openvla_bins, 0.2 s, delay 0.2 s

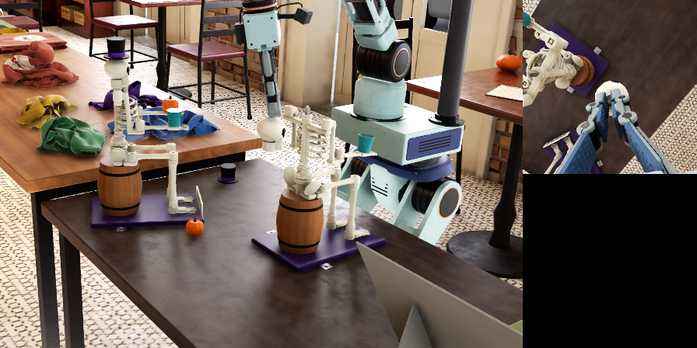R 24 -133 1409, 14 93 35, -5 36 -93, 7. Base. Camera 741, 4 -93 -36

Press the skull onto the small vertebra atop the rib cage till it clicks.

152 100 143 130 87 113 0 128 128 128
